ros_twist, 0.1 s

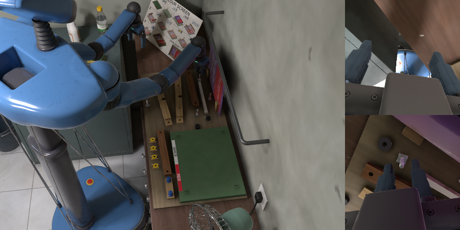R 749 -200 85, 17 0 -98, 0 -100 0, 28. L 683 215 116, 0 0 -100, 0 -100 0, 94. Base. Camera -507 -1051 1547, 49 41 -77, 64 -77 0

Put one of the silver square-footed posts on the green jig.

right_twist: {linear: {x: 0.003, y: 0.009, z: -0.081}, angular: {x: 0.00, y: 0.00, z: 0.00}}
right_gripper: {position: 0.028}
left_twist: {linear: {x: 0.000, y: 0.000, z: 0.000}, angular: {x: 0.00, y: 0.00, z: 0.00}}
left_gripper: {position: 0.094}
cmd_vel: {linear: {x: 0.000, y: 0.000}, angular: {z: 0.00}}
